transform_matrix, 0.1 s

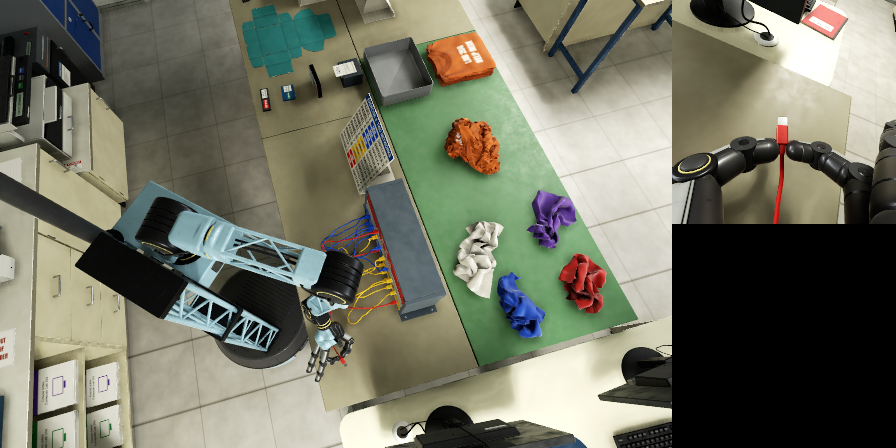R -8 -558 57, -42 -57 -70, -88 46 15, 6, tips 0 -17 158, 30 119 162, 0 12 160, -30 127 155. Camera -26 -639 1659, 30 22 -93, 48 -88 -5
matrix: -0.234 -0.875 -0.423 -0.008 -0.679 0.459 -0.573 -0.558 0.696 0.153 -0.702 0.057; gripper: 0.006; thumb: 0.000 -0.017 0.158; index: 0.030 0.119 0.162; middle: 0.000 0.012 0.160; ring: -0.030 0.127 0.155

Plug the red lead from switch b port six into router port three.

matrix: -0.157 -0.926 -0.344 0.013 -0.697 0.350 -0.625 -0.564 0.699 0.142 -0.701 0.077; gripper: 0.000; thumb: 0.000 -0.009 0.153; index: 0.030 0.124 0.157; middle: 0.000 0.000 0.153
